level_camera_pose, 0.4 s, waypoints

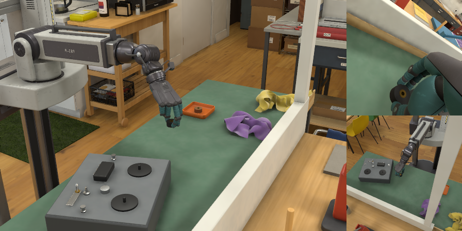R -12 618 1267, 0 100 1, 60 1 -80, 27, tips 15 26 122, 24 68 123, 7 68 123, -8 28 64, -17 31 57. Base. Camera 777, 0 43 90, 100 1 0
R497655567500600501560501420027t500500500i500500500m500500500r500500500l500500500 B500500500

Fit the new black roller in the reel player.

R473655537500600500552500415012t502514496i499492498m500493498r500500498l501500501
